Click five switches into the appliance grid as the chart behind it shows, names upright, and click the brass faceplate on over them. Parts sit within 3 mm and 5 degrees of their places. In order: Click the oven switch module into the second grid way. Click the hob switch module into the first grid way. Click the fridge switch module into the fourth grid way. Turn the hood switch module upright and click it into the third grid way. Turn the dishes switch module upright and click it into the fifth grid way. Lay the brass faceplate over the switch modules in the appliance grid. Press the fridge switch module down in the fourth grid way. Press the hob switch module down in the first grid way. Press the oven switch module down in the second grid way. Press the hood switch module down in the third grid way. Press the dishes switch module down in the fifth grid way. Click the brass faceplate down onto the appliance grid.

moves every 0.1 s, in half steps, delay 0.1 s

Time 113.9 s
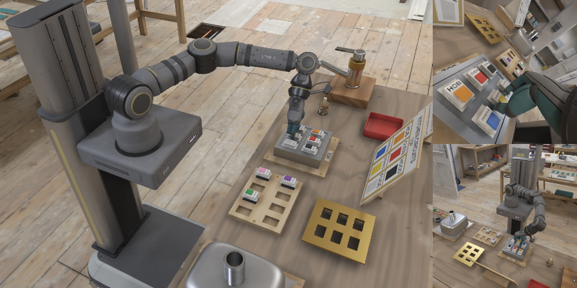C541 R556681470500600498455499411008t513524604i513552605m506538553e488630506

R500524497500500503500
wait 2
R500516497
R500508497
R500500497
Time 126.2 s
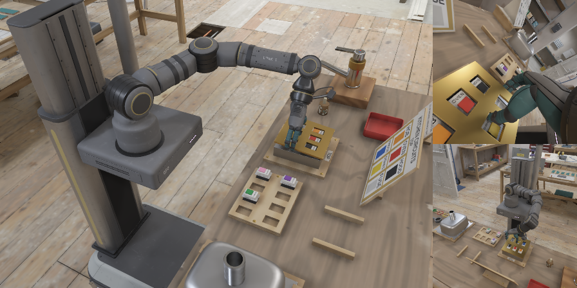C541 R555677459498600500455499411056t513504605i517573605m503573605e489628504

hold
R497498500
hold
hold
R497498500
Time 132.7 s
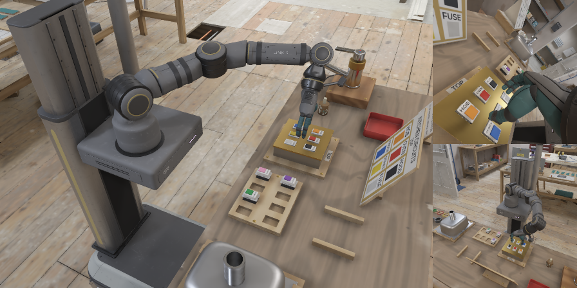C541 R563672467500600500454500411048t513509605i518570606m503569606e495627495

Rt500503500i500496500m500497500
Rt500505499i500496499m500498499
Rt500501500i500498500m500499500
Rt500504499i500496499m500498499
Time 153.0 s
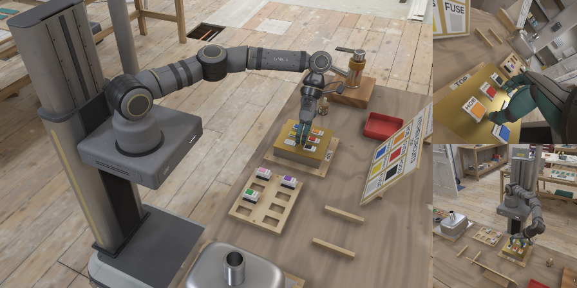C541 R564678467500600499454499411055t513506604i518573606m503575605e495630495

Rt500506501i500495500m500494500e501496499
Rt500511502i500492501m500491501
Ri500494500m500494500
R499498499t500505500
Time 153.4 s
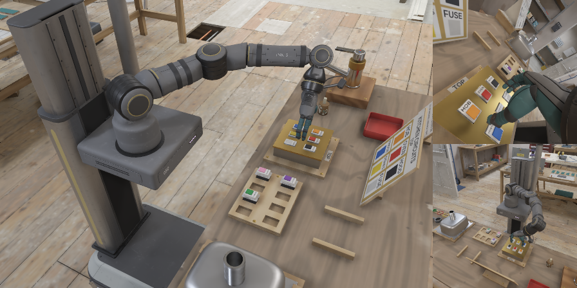C541 R564674467500600500454500411058t512503605i518574606m503574605e495629495

Rm500499500
Rt500498500i500503500m500502500
R490490501497500492500t500492500i500508500m500508500
R477476506491500483500t500487500i500513500m500514500
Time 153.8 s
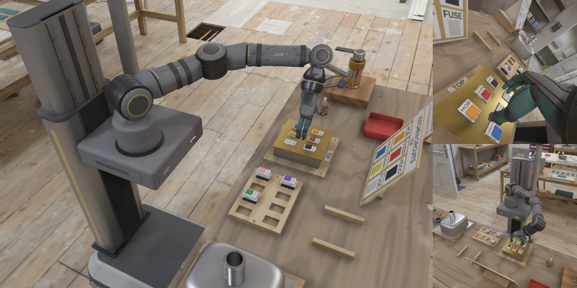C541 R564673467500600500454500411056t512505605i518574605m503573605e495628495

R460460512486500472500t501486499i500514499m500515500
R451450513481500465500
R446446515480500461500
R444446515480500461500
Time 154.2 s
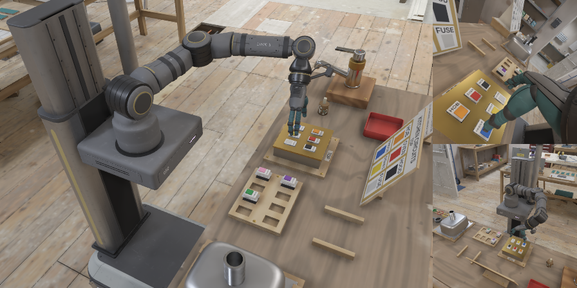C541 R558667469517598492454500411080t513491604i518589604m503589605e484625509

R445446513478502462500e402512569
R446448515478502462500
R451452513480502463500
R458458512481500468500
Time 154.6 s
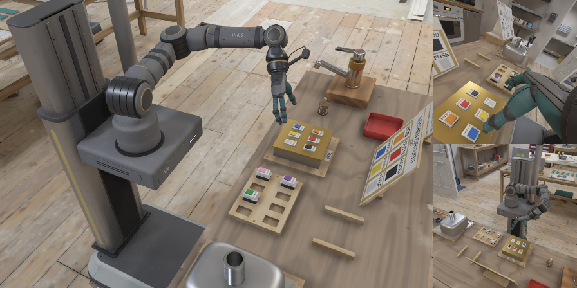C541 R549657472540589480454500411080t513490603i518589604m503590605e466626522

R470470504487500479500
R484484502494500489500
R496496499
hold
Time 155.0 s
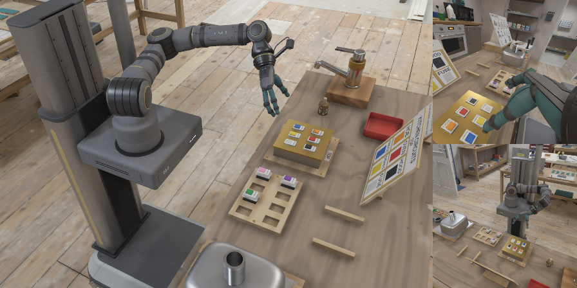C541 R544652473551582474454500411080t513490603i518589604m503590605e455629526

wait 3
R500502497
hold
hold
R501500499
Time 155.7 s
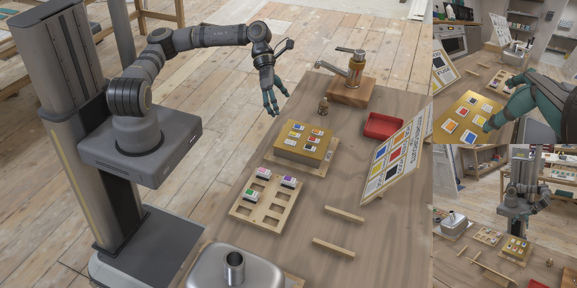C541 R544652473551582474454500411080t513490603i518589604m503590605e455629527

hold
hold
hold
R500500497
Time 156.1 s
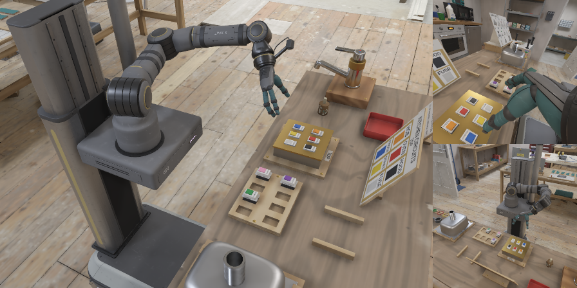C541 R545652473551582474454500411080t513490603i518589604m503590605e455629527

hold
hold
hold
hold
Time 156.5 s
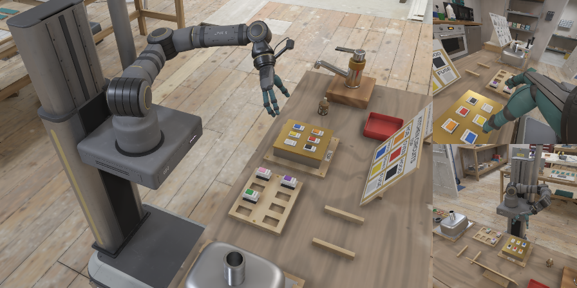C541 R545652473551582474454500411080t513490603i518589604m503590605e455629527

done
